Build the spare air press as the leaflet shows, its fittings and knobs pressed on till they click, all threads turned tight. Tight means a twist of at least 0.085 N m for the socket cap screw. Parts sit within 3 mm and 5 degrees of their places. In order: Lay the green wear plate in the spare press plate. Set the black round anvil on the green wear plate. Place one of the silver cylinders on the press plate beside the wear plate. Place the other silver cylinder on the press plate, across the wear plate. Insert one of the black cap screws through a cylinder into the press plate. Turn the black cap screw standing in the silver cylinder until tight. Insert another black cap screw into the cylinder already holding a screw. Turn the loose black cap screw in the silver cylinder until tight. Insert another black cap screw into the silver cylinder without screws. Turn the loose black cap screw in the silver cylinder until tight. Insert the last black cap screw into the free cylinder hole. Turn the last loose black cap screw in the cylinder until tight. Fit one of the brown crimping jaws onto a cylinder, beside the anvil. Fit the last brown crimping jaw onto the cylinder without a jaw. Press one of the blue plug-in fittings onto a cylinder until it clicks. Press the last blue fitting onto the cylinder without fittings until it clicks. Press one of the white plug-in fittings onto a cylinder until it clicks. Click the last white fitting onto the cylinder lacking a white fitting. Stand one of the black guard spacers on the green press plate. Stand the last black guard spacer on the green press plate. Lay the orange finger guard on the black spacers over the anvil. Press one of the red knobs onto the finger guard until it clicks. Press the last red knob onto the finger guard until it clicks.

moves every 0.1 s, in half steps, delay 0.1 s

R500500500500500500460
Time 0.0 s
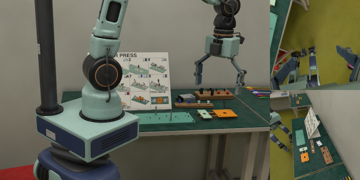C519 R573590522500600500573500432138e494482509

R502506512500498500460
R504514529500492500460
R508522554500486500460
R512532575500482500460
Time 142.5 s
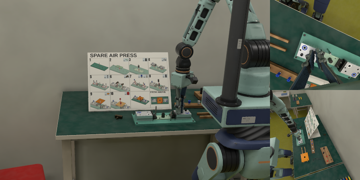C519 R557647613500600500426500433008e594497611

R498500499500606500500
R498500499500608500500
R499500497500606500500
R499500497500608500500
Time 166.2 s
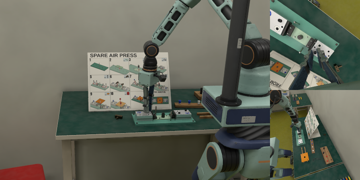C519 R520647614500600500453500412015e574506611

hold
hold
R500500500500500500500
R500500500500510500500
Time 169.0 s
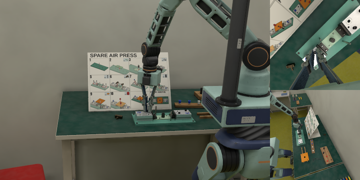C519 R520647615500600500589500454009e546506569

R501502498500614500500
R501502498500614500500
R501502498500614500500
R500502500500616500500e477528462
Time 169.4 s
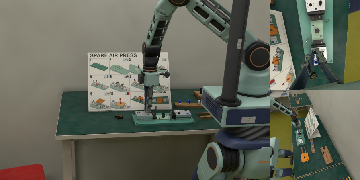C519 R520647615500600501521501402009e541511560

R500502500500616500500
R500502500500602500500
R500502500500560500500
R500502500500522500500
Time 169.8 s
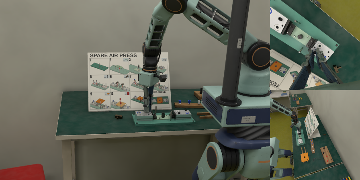C519 R520647615500600501441501419009e537516553

hold
hold
R500502500500498500510
R500502500500498500507
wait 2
R500502500500500500500
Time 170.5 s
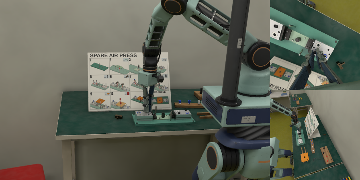C519 R520647615500600501434501425009e537517553

hold
hold
hold
R500500500500488500500
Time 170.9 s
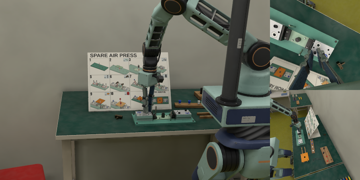C519 R520647615500600501434501425016e537517553

R500498500500446500500e506490507
R500496500500406500500
R499496502500388500500
R502498501500384500500
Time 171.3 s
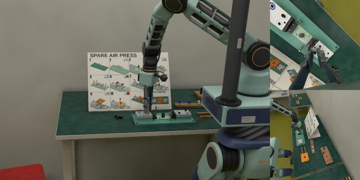C519 R520647615500600500477501403016e539513557

R500500500500386500500
R500498500500384500500
R500498500500386500500
R500500500500386500500e519482532
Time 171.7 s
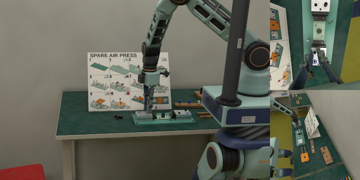C519 R520647615500600500552500414016e543509564

R500500500500386500500
R500500500500386500500
R499498502502384501500
R500500500500384500500
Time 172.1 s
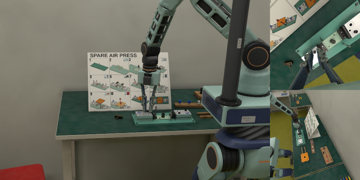C519 R520647615500600500599500484016e548505571

R500500500500388500500
R500500500500384500500
R500500500501384498500
R500500500501384498500
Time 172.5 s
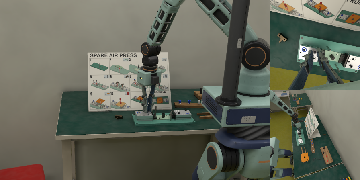C519 R520647615500600500566500575016e554502582

R500500500500386500500e520496530
R502500501500384500500
R500500500500384500500
R500500500500386500500
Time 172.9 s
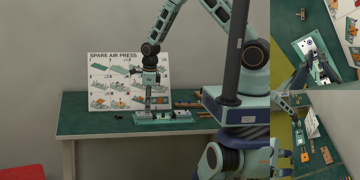C519 R520647615500600500496500600016e558501587

R500500500501386498500
R500500500501386498500
R500500500500386500500
R502500501500386500500
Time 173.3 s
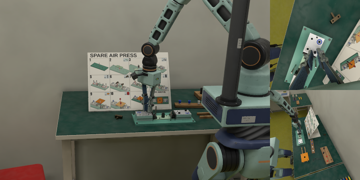C519 R520646615500600500420500560016e563502595

R502502501500386500500
R500502500500384500500e519510532
R500502500501386498500
R501502498501384498500
